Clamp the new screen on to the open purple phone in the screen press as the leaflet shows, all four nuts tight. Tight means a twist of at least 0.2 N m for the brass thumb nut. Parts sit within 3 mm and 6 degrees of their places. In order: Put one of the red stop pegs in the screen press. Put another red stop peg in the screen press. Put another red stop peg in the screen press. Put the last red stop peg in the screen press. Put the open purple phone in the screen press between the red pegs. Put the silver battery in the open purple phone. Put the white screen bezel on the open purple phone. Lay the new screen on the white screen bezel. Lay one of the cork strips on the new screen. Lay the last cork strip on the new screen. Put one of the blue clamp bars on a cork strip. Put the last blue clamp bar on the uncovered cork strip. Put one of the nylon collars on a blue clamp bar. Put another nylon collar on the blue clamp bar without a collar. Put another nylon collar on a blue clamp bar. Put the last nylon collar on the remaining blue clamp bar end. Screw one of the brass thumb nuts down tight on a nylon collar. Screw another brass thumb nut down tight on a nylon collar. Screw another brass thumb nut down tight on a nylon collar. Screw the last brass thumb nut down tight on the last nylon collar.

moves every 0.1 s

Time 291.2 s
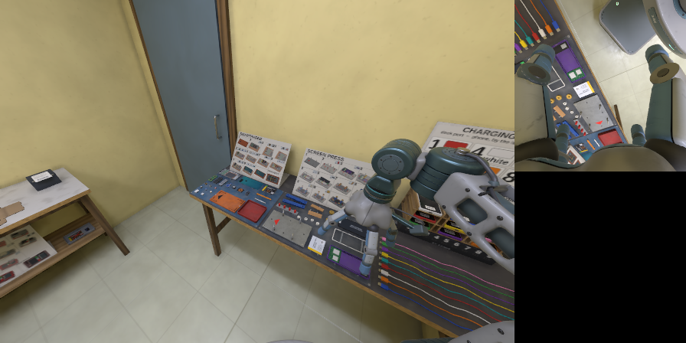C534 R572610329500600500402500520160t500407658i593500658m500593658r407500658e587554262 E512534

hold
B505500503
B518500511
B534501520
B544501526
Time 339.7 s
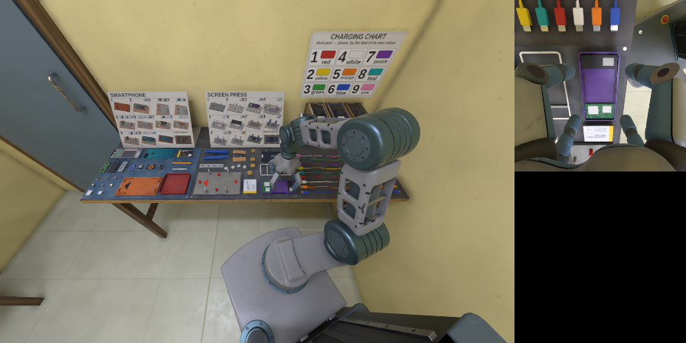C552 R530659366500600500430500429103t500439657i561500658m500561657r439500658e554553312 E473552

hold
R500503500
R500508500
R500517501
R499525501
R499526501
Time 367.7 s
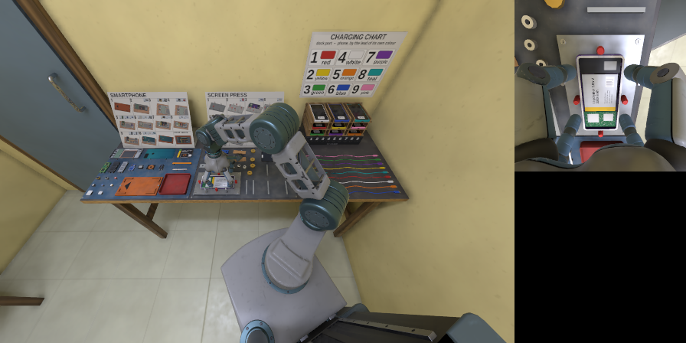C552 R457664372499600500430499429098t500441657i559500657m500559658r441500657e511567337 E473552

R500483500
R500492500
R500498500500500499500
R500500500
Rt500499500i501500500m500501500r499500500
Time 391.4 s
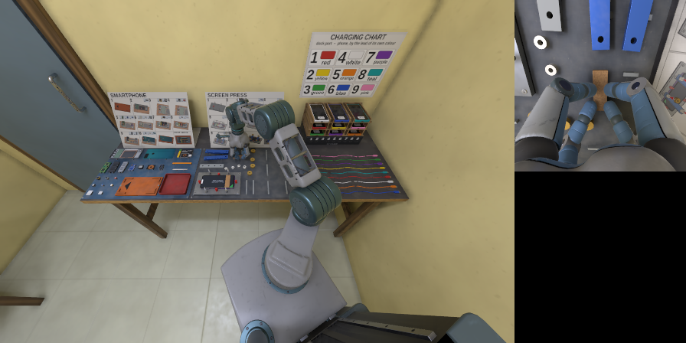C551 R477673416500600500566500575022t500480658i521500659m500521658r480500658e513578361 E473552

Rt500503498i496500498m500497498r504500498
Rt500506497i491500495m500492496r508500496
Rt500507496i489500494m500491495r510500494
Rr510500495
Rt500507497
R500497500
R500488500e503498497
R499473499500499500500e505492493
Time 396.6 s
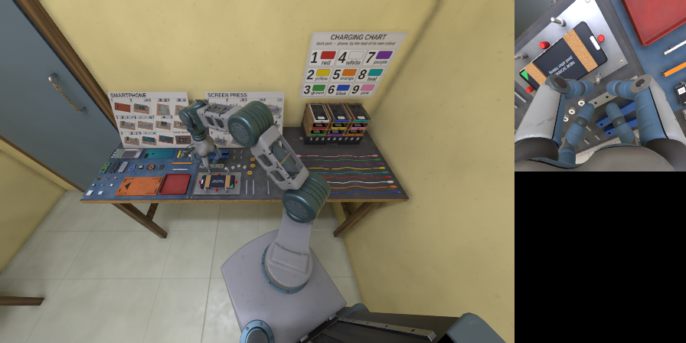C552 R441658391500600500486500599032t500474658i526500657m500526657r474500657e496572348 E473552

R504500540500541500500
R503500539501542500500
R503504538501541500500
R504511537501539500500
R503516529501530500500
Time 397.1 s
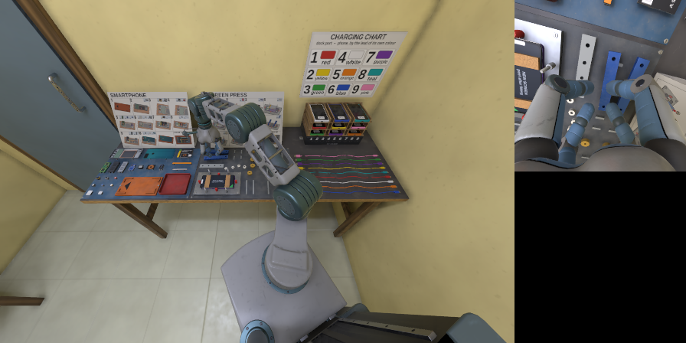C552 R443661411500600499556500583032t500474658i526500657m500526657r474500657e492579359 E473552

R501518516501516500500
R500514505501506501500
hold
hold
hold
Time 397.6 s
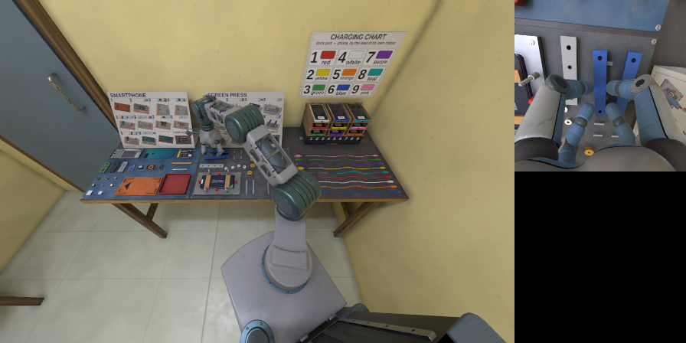C552 R443665413500600500564500577032t500474658i526500657m500526657r474500657e490583362 E473552

hold
R500506500
R499512500
R499515500e498510503
R500514500
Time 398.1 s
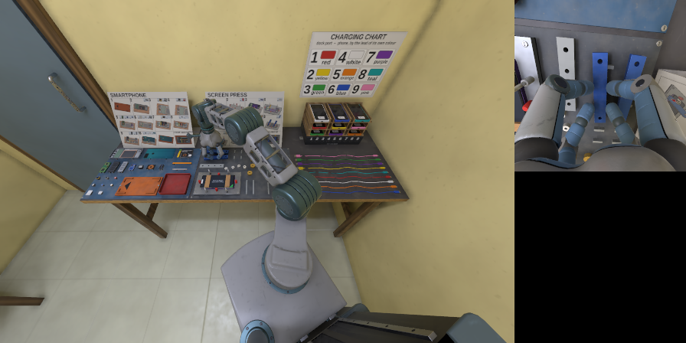C552 R443669413500600500564500577032t500474658i526500657m500526657r474500657e490585363 E473552

R501509501500500500500
hold
hold
hold
Rt500506500i495500500m500495500r505500500
hold
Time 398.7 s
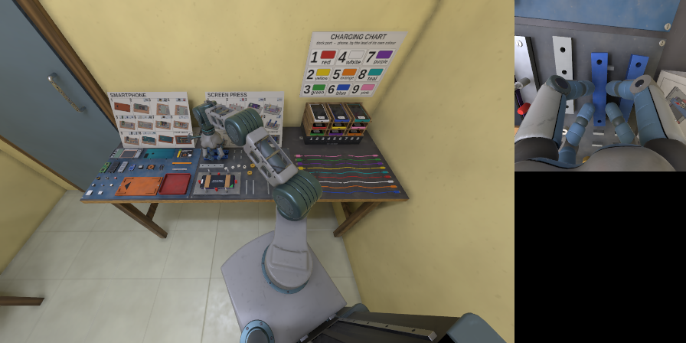C552 R443671414500600500564500577028t500477658i523500658m500524657r476500657e490586363 E473552

Rt500506499i495500500m500495500
Rt500506499i495500500m500495500r505500500
Rt500506500i495500500m500495500r505500500
Rt500501500i499500500m500498500r502500500
R500501500t500505497i493500497m500494497r506500497
Rt500508495i487500493m500488494r511500494
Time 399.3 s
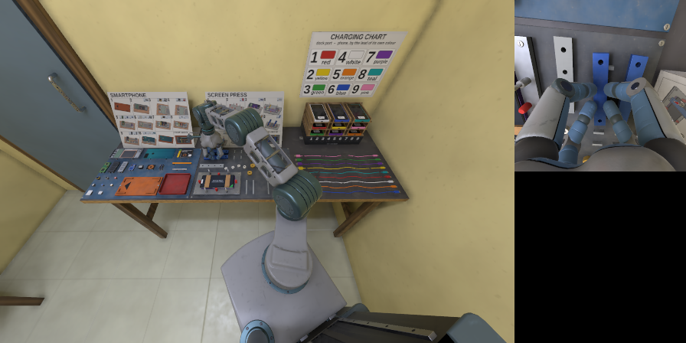C552 R443671414500600500564500577021t500480658i521500658m500520658r479500658e490586363 E473552

Rt500511494i483500491m500484492r516500492
Rm500484492
R500499500
R500492498500499500500
R500482495500495500500
R498471482500482500500
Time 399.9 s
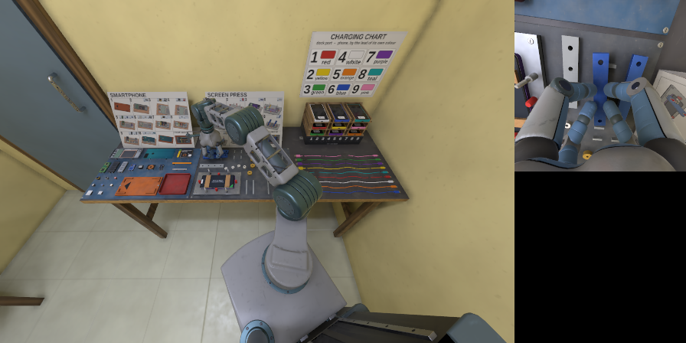C552 R443666412500600500559500581021t500480658i521500658m500520658r479500658e490584362 E473552

R497466469500468500500
R497474458500458500500
R497486453500452500500e511482474
R496495452499450500500e511487475
R496499451499451500500
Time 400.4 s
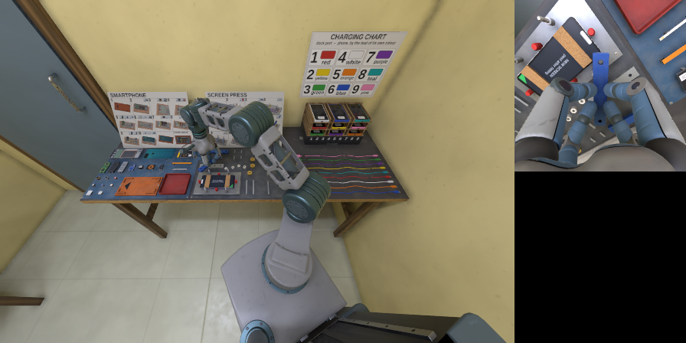C552 R441657391500600501490499600021t500480658i521500658m500520658r479500658e496573349 E473552

R496500453499453499500
R496500457499457499500
R497502469499468500500
R498505481499480500500
R500504491500490500500
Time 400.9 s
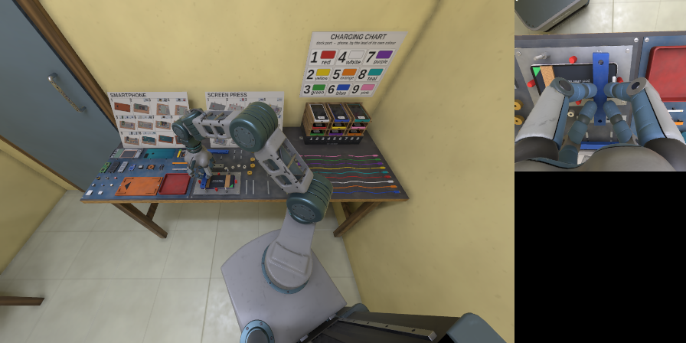C551 R439658372500600500430500572021t500480658i521500658m500520658r479500658e498568339 E473552

R500501497500497500500
hold
hold
R500500500
R501501499
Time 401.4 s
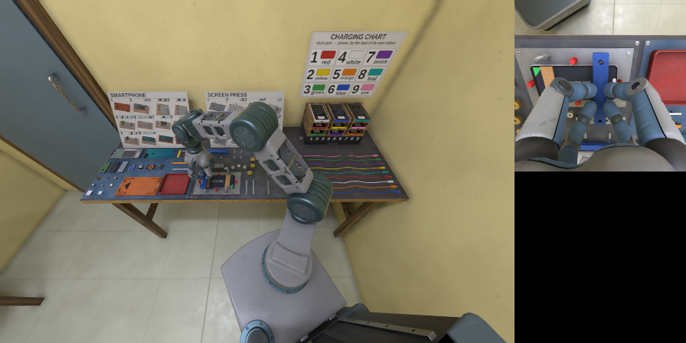C552 R439659371500600500429500570021t500480658i521500658m500520658r479500658e499568339 E473552

R501502499500499500500
R500503500
R500504500
R500505500
R500506500
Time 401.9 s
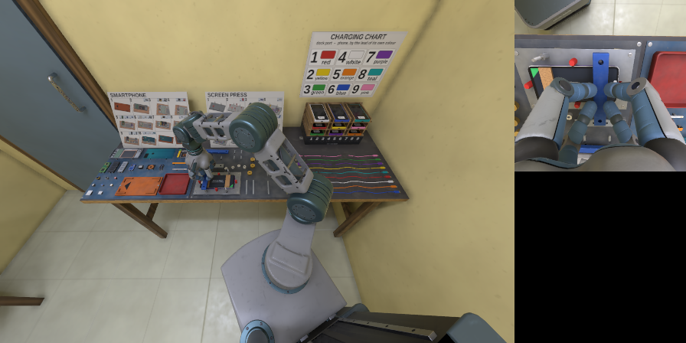C552 R439661371500600500428500569021t500480658i521500658m500520658r479500658e498568339 E473552

R500506500
R500505500
R500504500
R500505500
R500505500
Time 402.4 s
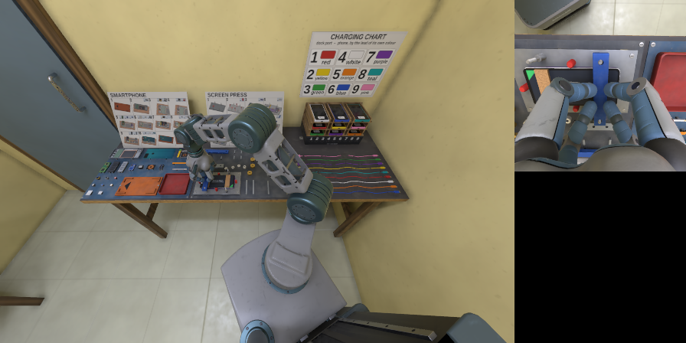C552 R439664371500600500428500569021t500480658i521500658m500520658r479500658e497569340 E473552

R500505499
R500505499
R500505500
hold
hold
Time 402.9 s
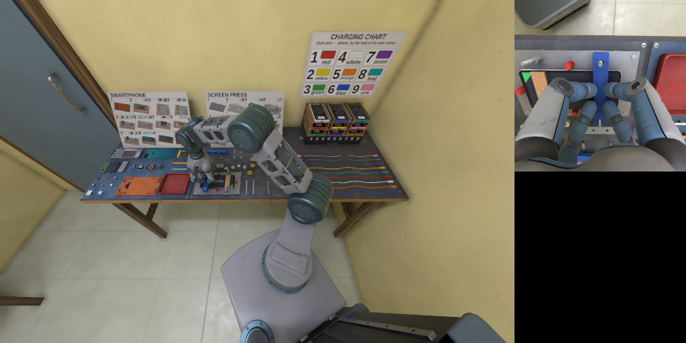C552 R439666371500600500428500569021t500480658i521500658m500520658r479500658e497570340 E473552

hold
Rt500510495i485500492m500486492r514500493
Rt500504497i493500496m500494496r506500496
Rt500497499i502500499m500502499r498500499
Rt500494500i505500500m500505500r495500500
Rt500494501i506500500m500506501r494500501
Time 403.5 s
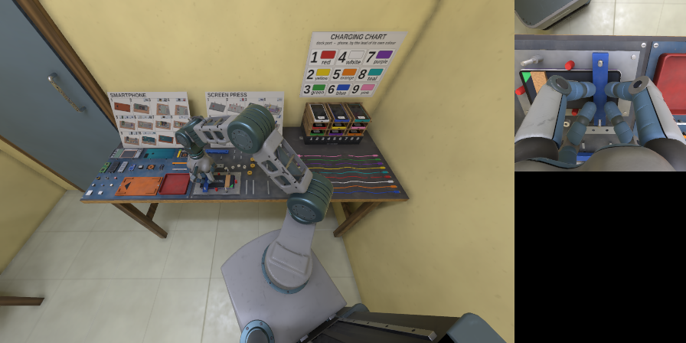C552 R439666371500600500428500569028t500476657i523500657m500523657r477500657e497570340 E473552

Ri504500500m500505500r496500500
Rt500499500m500502500r499500500
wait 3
R500496501500499500500
R501489503500497500500
R501483513500489500500e504502504
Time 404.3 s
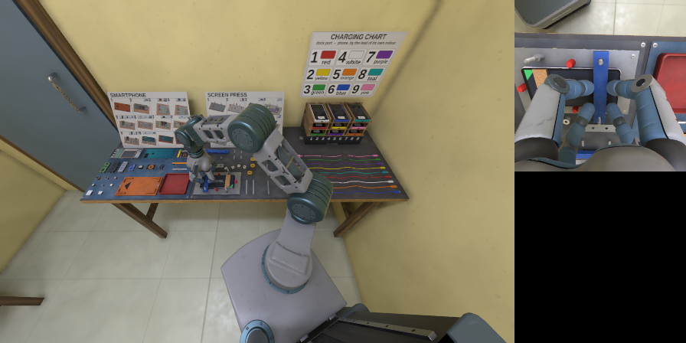C552 R439664372500600500426500568033t500474657i526500657m500526657r474500657e497569340 E473552

R502481529500477500500
R503485542500467500500
R503492549500461500500
R503498550500459500500
R503500551500459500500
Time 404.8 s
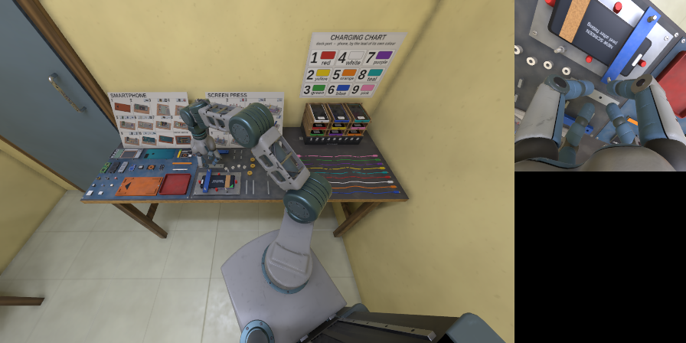C552 R441658393500600500401500515033t500474657i526500657m500526657r474500657e496574350 E473552

R503500551501459500500
R503501551501458500500
R503505549501459500500
R502511547501462500500e486532526
R501516536501470500500
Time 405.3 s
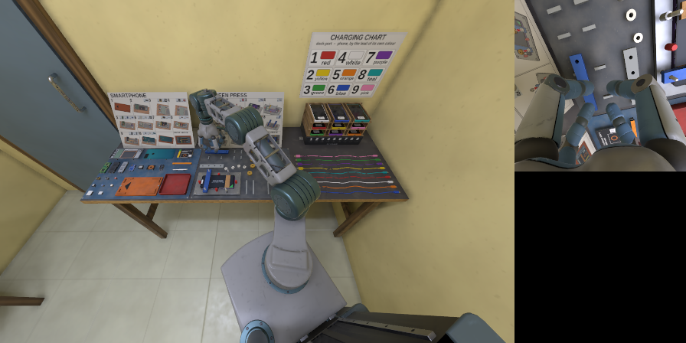C552 R442660419500600499417500444033t500474657i526500657m500526657r474500657e489587366 E473552

R501518521501483500500
R500514508501493500500
hold
hold
R499500500
